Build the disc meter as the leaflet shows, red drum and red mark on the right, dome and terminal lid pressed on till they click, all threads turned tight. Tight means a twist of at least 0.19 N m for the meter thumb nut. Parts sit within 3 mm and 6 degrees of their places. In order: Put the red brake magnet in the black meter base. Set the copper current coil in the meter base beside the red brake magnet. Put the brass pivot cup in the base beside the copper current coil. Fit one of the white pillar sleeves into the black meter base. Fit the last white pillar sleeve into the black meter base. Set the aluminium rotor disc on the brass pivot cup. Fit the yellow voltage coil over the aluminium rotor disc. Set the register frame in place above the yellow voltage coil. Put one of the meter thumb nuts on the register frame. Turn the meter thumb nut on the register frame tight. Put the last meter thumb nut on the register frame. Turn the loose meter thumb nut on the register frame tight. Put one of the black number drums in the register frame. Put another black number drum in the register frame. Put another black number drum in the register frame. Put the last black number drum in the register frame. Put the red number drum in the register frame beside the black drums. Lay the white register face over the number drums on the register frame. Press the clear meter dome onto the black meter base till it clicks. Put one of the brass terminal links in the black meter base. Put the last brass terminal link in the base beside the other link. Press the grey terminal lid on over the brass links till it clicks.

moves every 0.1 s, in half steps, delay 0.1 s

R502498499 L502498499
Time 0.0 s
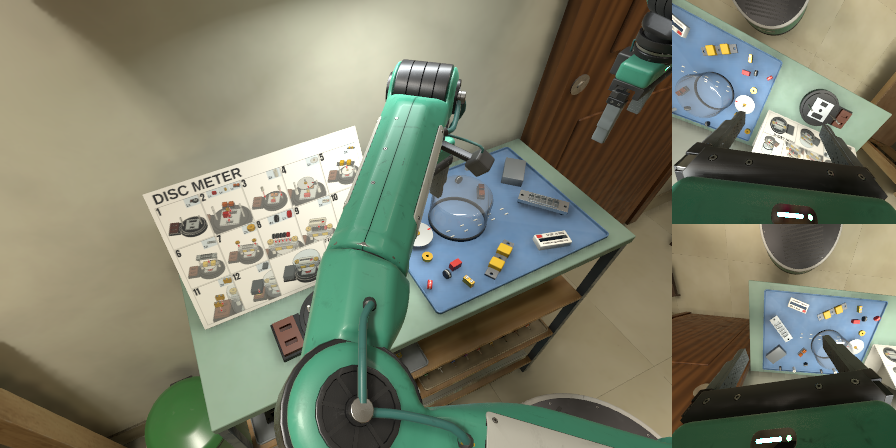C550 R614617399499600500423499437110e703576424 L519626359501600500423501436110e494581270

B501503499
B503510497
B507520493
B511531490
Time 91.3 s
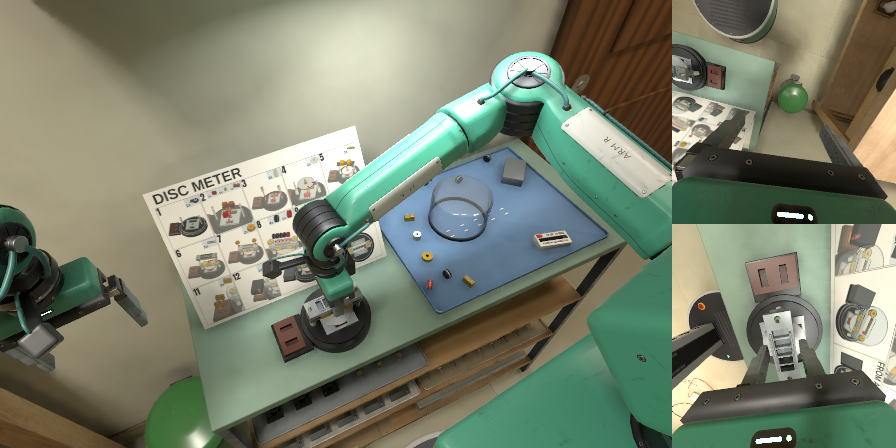C550 R483671345499600500458500591044e564591387 L410623306502600500413502451102e404596218

R522446513501492502500 L530518511489480494500
R541442526500482500491 L530526511488478492500
R562468541500474500500 L530528511488478492500
R577506549500468500500 L530530511489478491500
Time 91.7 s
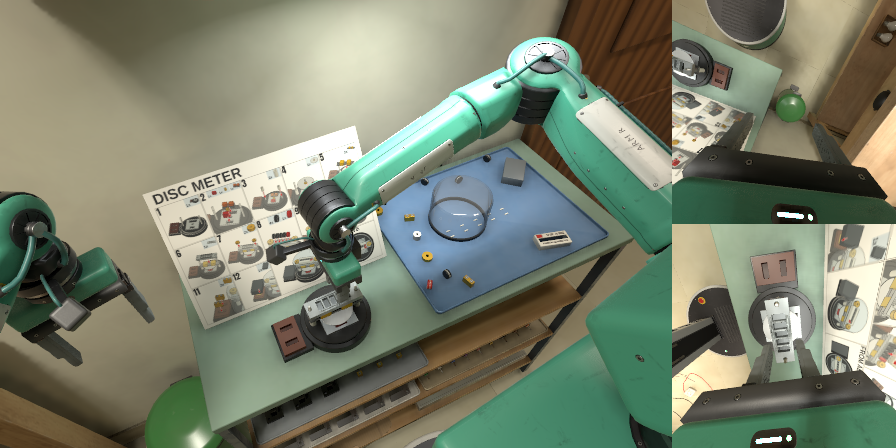C550 R488661348499600500452499588035e570586389 L415626308507599493421501439088e403595223

R583528553500466500500 L530530511489478491500
R583532553499466498500e583520528 L530528511489478491500
R580532552502466499500e581516523 L530528511491478489500
R580532552502466499500e582518519 L530528511492478488500
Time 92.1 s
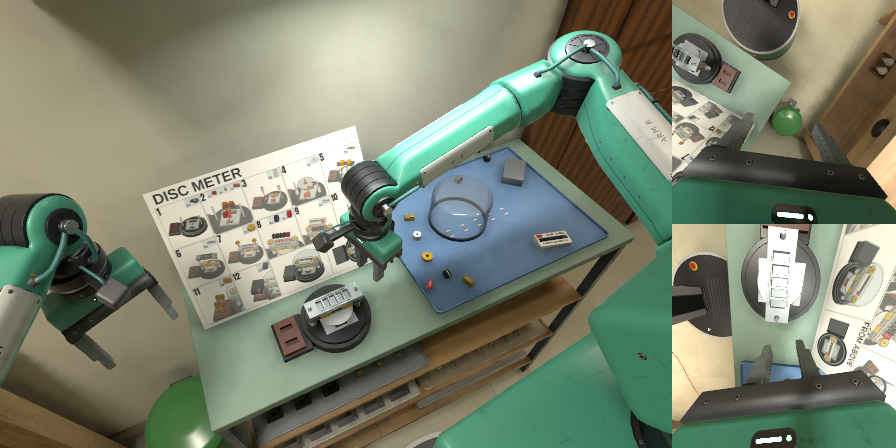C550 R504665359499600500433499574035e588589395 L421633311516598486432500427088e403596228

R581532551500466500500e584524514 L530528511492478488500
R583532553500466500500e589522510 L530528513494478490500
R581532554500466500500 L533528514492478488500
R575530549500468500500 L532528512492478488500
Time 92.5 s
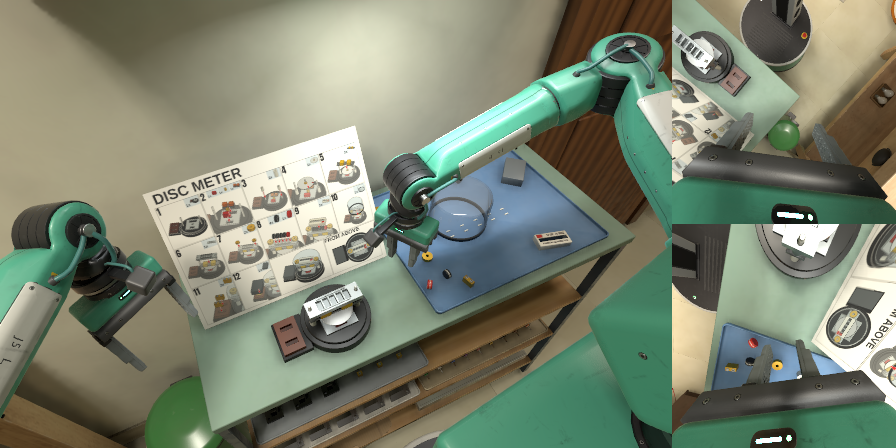C550 R521672371499600500416499554035e608593399 L427639314527595484445501416088e402597231

R560522538500474500500 L530528513492476488500
R542514524502482499500 L530528513494476487500
R522506513 L530528513497478487500
R508502503500498500500 L530530513497478487500
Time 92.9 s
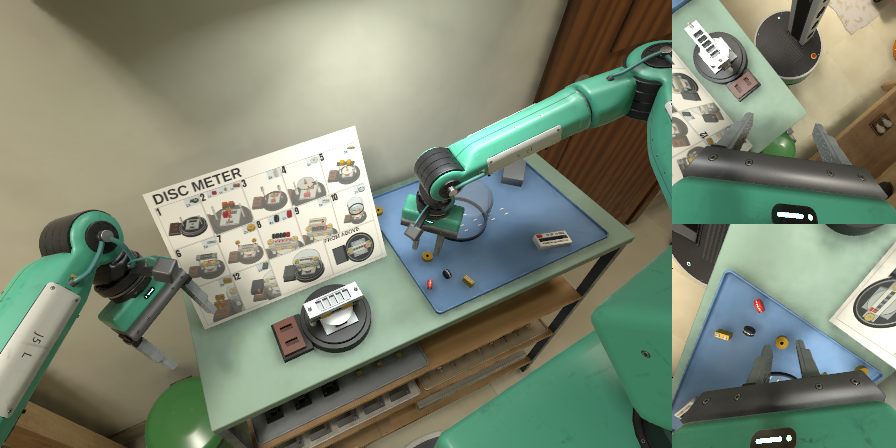C550 R534678380498600500407498537035e622597399 L433646317538591484461500408088e402599233

L530528513497478487500e499506511
R502498499500500500500 L532528515495478485500
L532526515497478487500
L532528515498478486500
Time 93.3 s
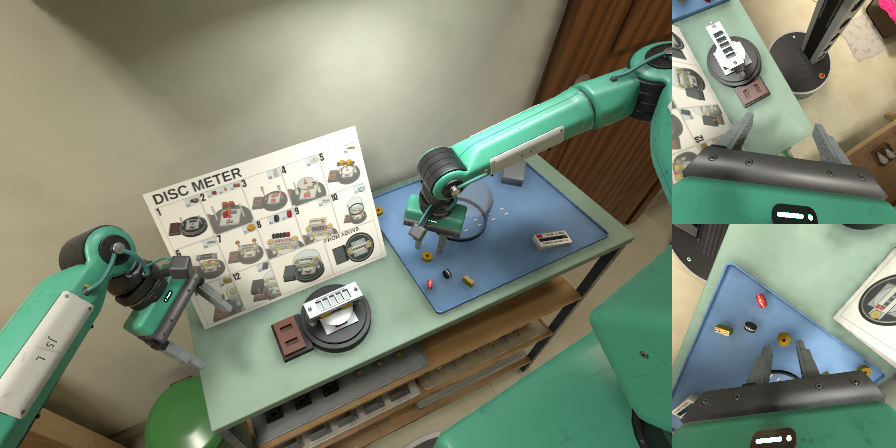C550 R535678380499600500407499536035e623597399 L439652320549586488476500403088e401601234

L530528516498478486500
L529528515498478486500
L530526516501476486500
L530528516501476486500
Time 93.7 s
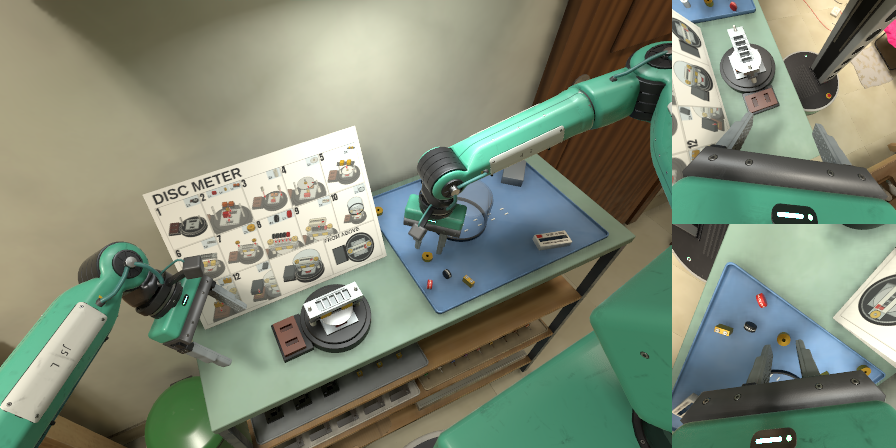C550 R534678380499600500407499536035e623597399 L445659324560580495492500400088e401605234

L530528516501478486500
L530526516501478486500
L527526516501478486500
L527526516504478486500
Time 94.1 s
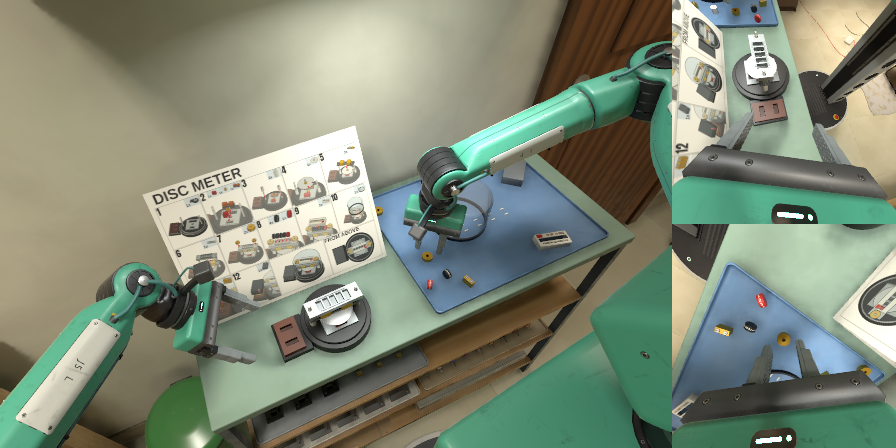C550 R534678380499600500407499536035e623597399 L452665328568573506510500400088e401608233

L529528518504476486500e499510498
L529528518504476486500
L527526519504478486500
L527526519505478488500
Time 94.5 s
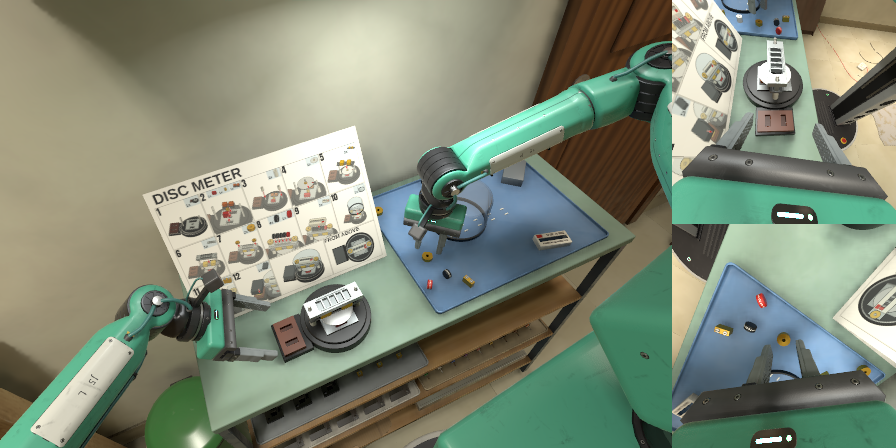C550 R534678380499600500407499536035e623597399 L457671331573566520526500404088e401611232

L526524517505480488500
L522520513505482490500
L514510507503488495500
hold
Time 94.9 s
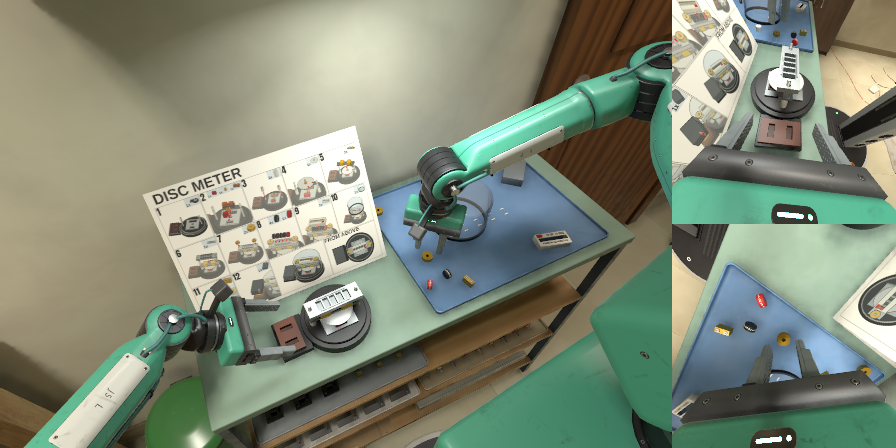C550 R534678380499600500407499536035e623597399 L462677335574558533540500409088e401615231

hold
hold
R502506499
R502512499
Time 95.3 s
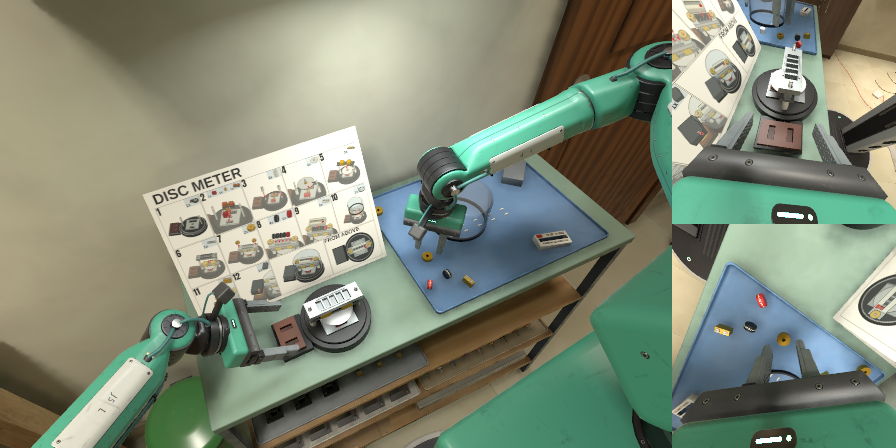C550 R534678380499600500407499536035e623597399 L462677335574557535542500409088e401615231

R504514499
R504512499
R502516499
R502520499
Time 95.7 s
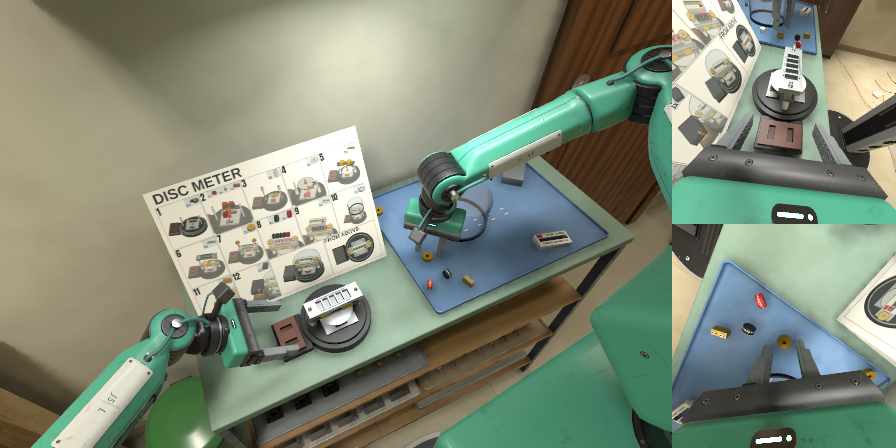C550 R535681380499600500407499536035e623599399 L462677335574558535542500409088e401615231

R502522499
R503520500
R503514500
R502508499
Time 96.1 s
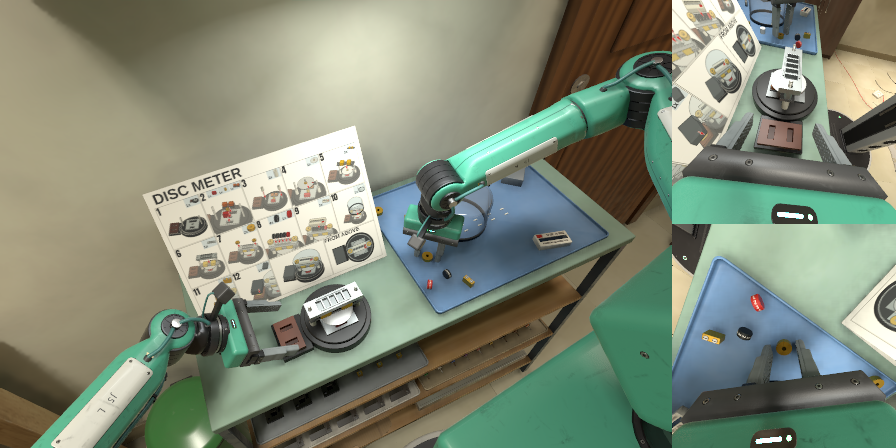C550 R535686381499600500407499536035e622601399 L462677335574558535542500409088e401615231

hold
hold
R502498499500500500465
hold
hold
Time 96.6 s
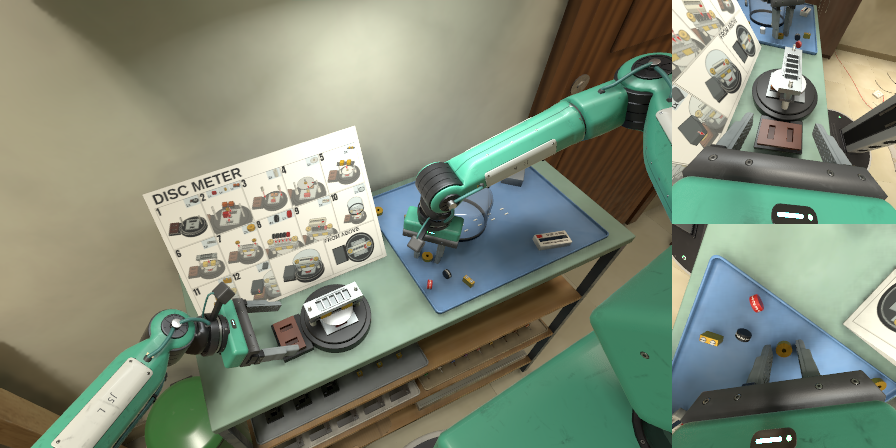C550 R535687380499600500407499536035e622602399 L462677335574558535542500409088e401615231

hold
hold
hold
R503480500 L503508500
R502458499e503474497 L503518500502500499500
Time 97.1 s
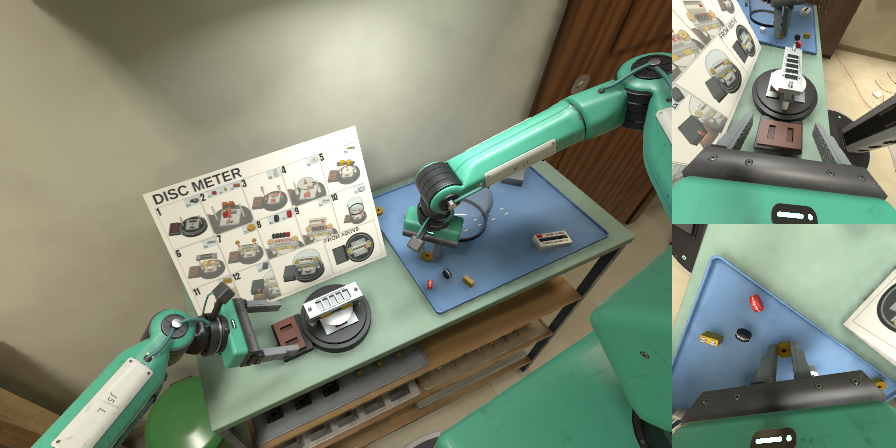C550 R535687380499600500407499536020e622602399 L462677335574558535542500409088e401615231

R493432492500496500500e496460495 L502522499
R481416485500490500500 L502520499
R461420473500480500500 L502516499
R444434464500472500500 L502512499
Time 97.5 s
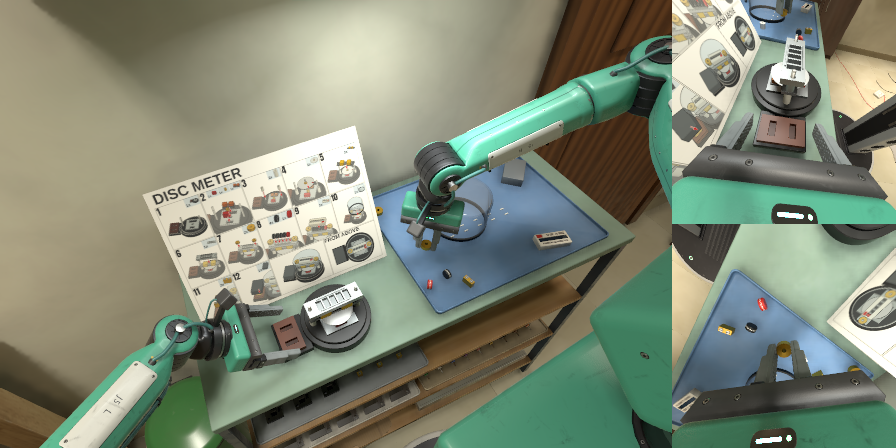C550 R532672378499600501405498531020e621595398 L462682336575557535542500409088e401617232

R435458456500466500500 L502514499
R431474454500466500500e418486497 L502512499
R431482451500464500500e413490494 L502506499
R430484453500464500500e416494491 L502500499501500502460
